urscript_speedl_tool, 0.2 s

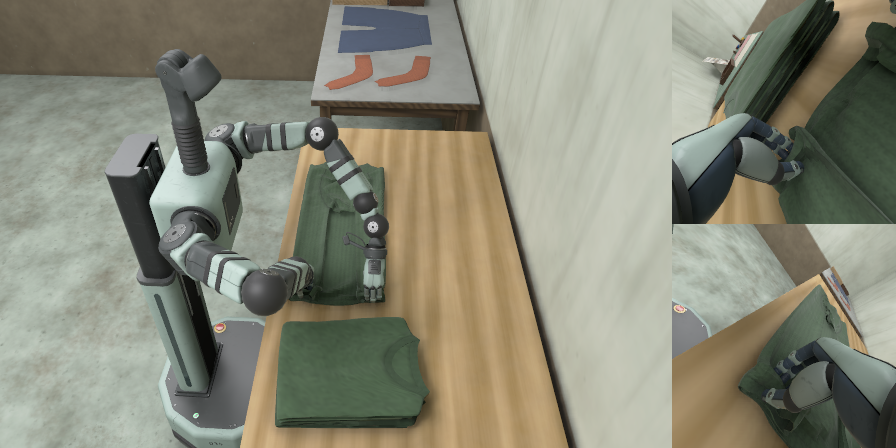R -111 1172 1007, 1 100 0, 7 0 100, 17, tips 12 19 105, 18 48 106, 3 49 106, -11 42 103. L 82 1171 983, 1 100 -1, 6 1 100, 12, tips 12 -24 105, 18 -49 107, 3 -48 106, -11 -43 103. Base. Camera 1188, -1 67 74, 100 1 0

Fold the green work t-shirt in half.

speedl(in_tool([0.000, 0.000, 0.000, 0.00, 0.00, 0.00]), a=5) # right
rq_move(254) # right
set_thumb([0.000, -0.012, 0.001]) # right
set_index([0.000, -0.015, -0.004]) # right
set_middle([0.000, -0.017, 0.001]) # right
set_ring([0.000, -0.012, -0.002]) # right
speedl(in_tool([0.000, 0.000, 0.000, 0.00, 0.00, 0.00]), a=5) # left
rq_move(254) # left
set_thumb([0.000, -0.010, -0.005]) # left
set_index([0.001, 0.016, -0.008]) # left
set_middle([0.000, 0.017, 0.000]) # left
set_ring([0.000, 0.006, -0.003]) # left
set_base([0.000, 0.000, 0.00])
